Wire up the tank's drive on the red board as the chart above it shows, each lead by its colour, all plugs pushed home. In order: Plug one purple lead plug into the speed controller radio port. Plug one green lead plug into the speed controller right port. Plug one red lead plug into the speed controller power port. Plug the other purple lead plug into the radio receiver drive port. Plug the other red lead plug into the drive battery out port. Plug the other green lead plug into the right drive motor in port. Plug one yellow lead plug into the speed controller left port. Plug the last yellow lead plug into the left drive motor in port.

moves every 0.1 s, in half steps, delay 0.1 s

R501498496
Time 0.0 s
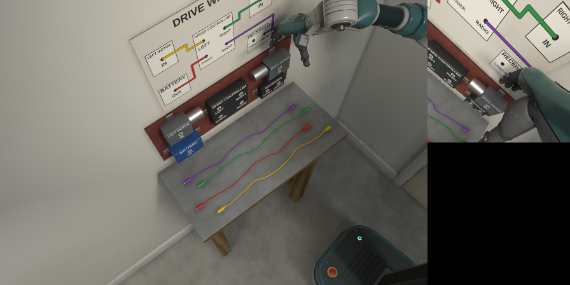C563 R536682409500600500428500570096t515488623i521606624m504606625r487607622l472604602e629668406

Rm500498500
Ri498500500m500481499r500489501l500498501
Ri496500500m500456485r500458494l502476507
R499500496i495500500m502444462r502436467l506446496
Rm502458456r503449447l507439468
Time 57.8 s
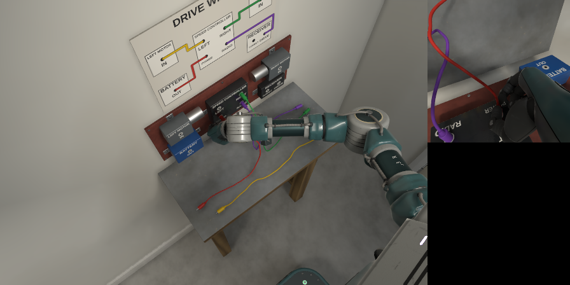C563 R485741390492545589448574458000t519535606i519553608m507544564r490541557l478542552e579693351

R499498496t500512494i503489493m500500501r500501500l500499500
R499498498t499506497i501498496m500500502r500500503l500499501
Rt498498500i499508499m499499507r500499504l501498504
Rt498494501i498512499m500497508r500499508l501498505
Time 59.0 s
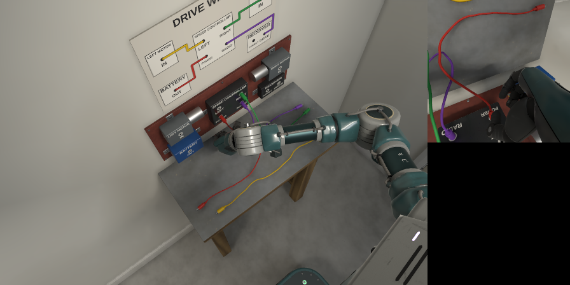C563 R494735377492545589448574458012t517528607i518566607m507543574r490540566l478539559e589692352

R607488516507546519500
R604498538510558523500
R598506553511564528500
R591512564511566528500
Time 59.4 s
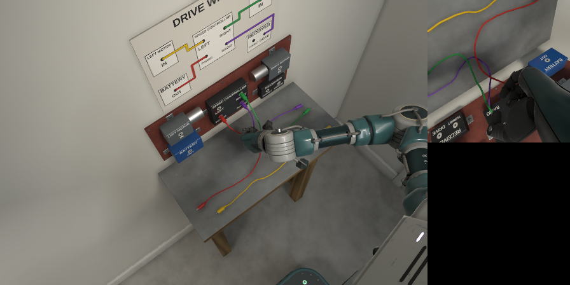C563 R520732381518541589426565485011t517528607i518566607m507543574r490540566l479539559e610692348

R585520570511568528500
R575528574513568530500e518510488
R568536576513568530500
R562544577513568530500
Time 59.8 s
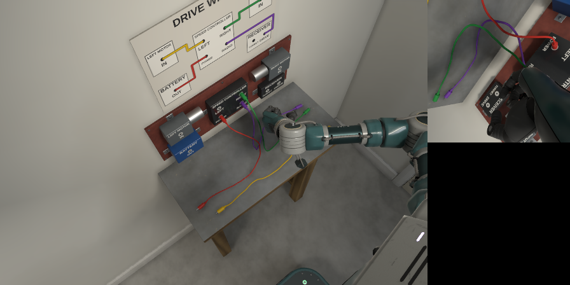C563 R539738396551542575417547531011t517528606i518566607m507543574r490540566l479539559e614694345

R555556579513568528500
R547568579511566528500
R534580575511562528500
R520592565510556525500
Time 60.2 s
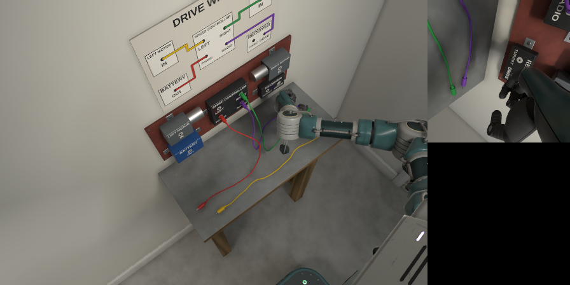C563 R552751413573551546436526572011t517528606i518566607m507543574r490540566l479539559e605703343

R507590552509544521500
R497576534507530514500
R493552517504518509500
R493524504
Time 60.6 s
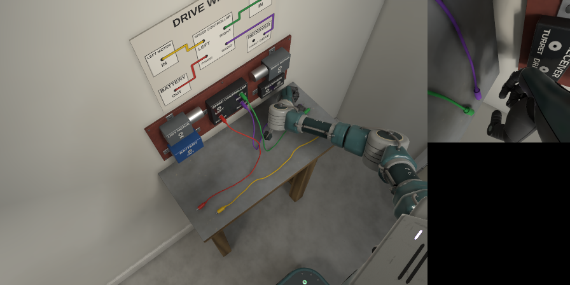C563 R553769422577559526458516589011t517528606i518566607m507543574r490540566l479539559e590709341

hold
hold
hold
hold
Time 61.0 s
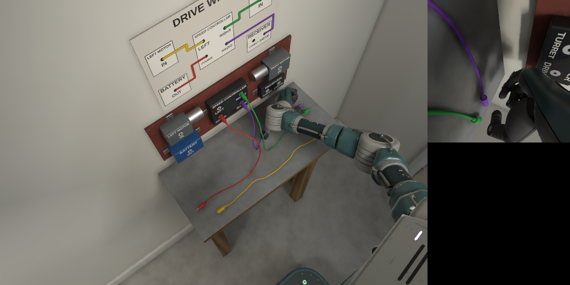C563 R553771423576560525459514590011t517528606i518566607m507543574r490540566l479539559e589710341

hold
R499496498
hold
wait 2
R511518507508506502500
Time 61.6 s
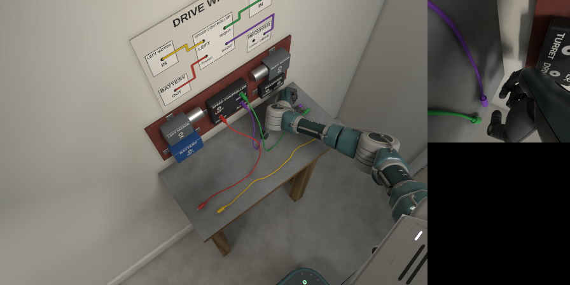C563 R553771423576560525459515590011t517528606i518566607m507543574r490540566l479539559e589710341

R519536515513512506500
R515540512511510505500
R507530504
R502516499
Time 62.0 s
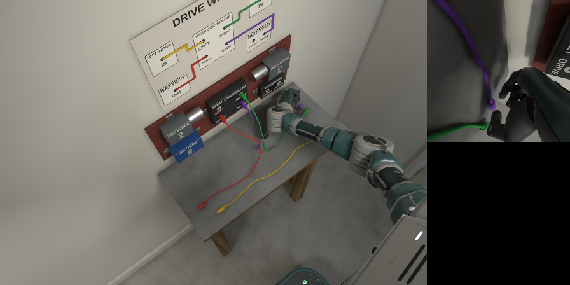C563 R555777426576560524464508593011t517528606i518566607m507543574r490540566l479539559e585711340

R499504496
hold
hold
hold
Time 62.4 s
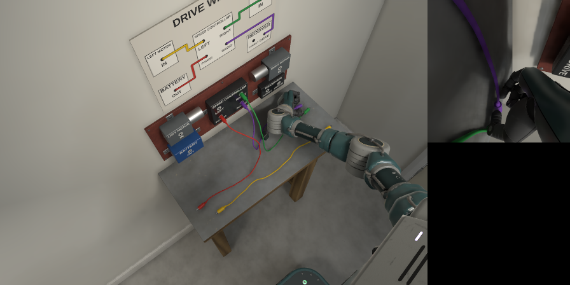C563 R556779426576560525464507593011t517528606i518566607m507543574r490540566l479539559e583712339

R499502496t500504500i500496501
hold
Rt500504500i500495500
Ri501494500
Rt501502500
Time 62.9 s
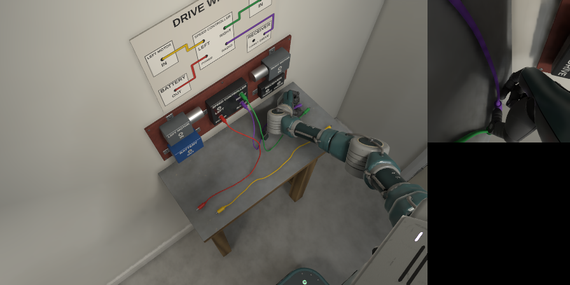C563 R555779426576560525464507593007t517532607i517564608m507543574r490540566l479539559e583712339

Ri501494500
Rt500502500i501494500
R503500495t500503500
R503494495t500500498i501498498
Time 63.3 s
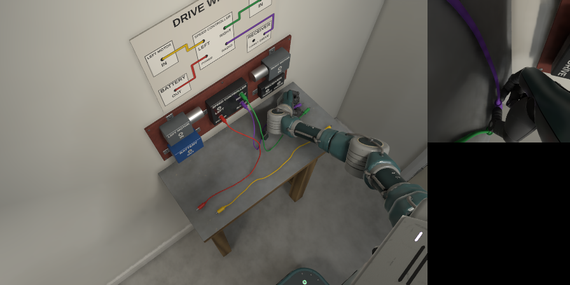C563 R555779426576560525464507593002t518534607i518559609m507543574r490540566l479539559e583712340

R503486495t500504497i501495496m500500498r500500498l500500498e508490508
R501474496t501507495i502492494m500500497r500500497
R499468498t501504498i501496498m500500497l501500497
R501478496t500503499m500500497r500500497
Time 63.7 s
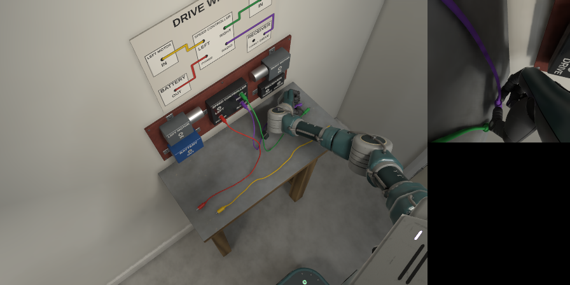C563 R555776426576560525464507593001t518534605i519558608m507543572r490540564l479540558e587710341

Rm500500497r500500497l501500498
Rm500500497l500500498
R501498498t500504499i500495498m500500497r500500497l500500498
hold
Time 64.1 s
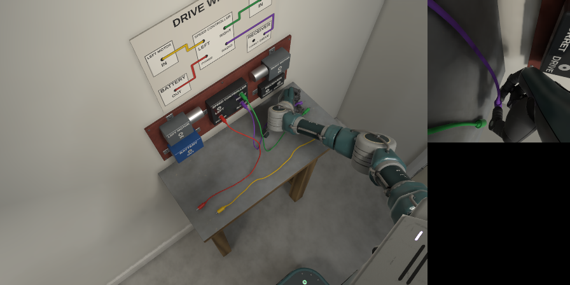C563 R556774426576560525464507593001t518534606i519558608m507543569r490540561l479540555e587710341

Rm500500497r500501497l500501498
R501496496
hold
Rm500501498r500501498l500501498
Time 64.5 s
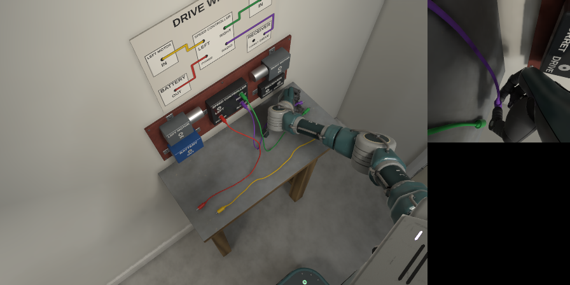C563 R556774426576560525464507593001t518534606i518558608m507543565r490541558l479541553e587710341

hold
hold
R499482487496486491500m500501499r499502499
R497464481493472479500m500501500
R493458479492456467500t501503499r500501500l500500501
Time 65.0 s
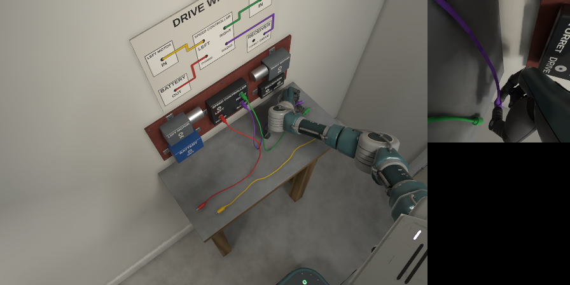C563 R555770424577555531456512589002t518534606i518558608m507545563r490543556l478541551e592709342

R488462482489444458500t501504498
R484468483485438455500
R483470485485436455500i501495497
R483472485485436455500t500505498i501494497l501500499
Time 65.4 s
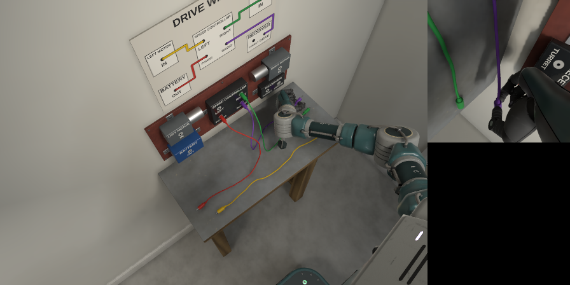C563 R552762422571535561430538560002t519534606i518558608m507545563r490543556l478541552e603704344

R485472488486436453500t500506497i501493496
R482474489486436453500t500507497m500500499e535454516
R482474489485438455500t500508497i502492496e531452515
R482472489487438455500e527452514
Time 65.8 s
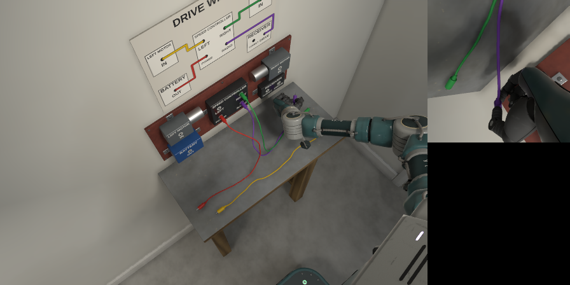C563 R547757421545522587429568520002t518534606i518558608m507545563r490543556l479541551e611694346

R480474490485436455500
R479474494485436455500i501492495
R476474498487440457500
R474480505490454466500
